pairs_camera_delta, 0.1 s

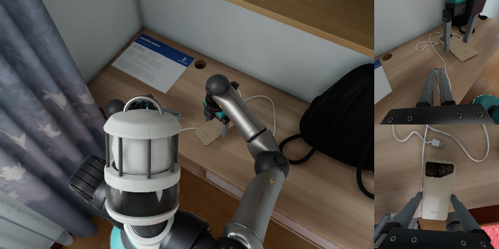R 98 6 1139, 5 51 86, 65 64 -41, 74. L -36 -31 1161, 82 6 57, 28 83 -49, 10. Camera 1073, -5 -50 -87

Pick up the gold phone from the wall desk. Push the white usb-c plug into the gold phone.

R: position x=-2 y=-2 z=-2 rotation rx=+0.5 ry=+4.5 rz=+7.8 grip=-10 | L: position x=-1 y=+11 z=-10 rotation rx=+0.2 ry=+2.0 rz=+3.5 grip=-10
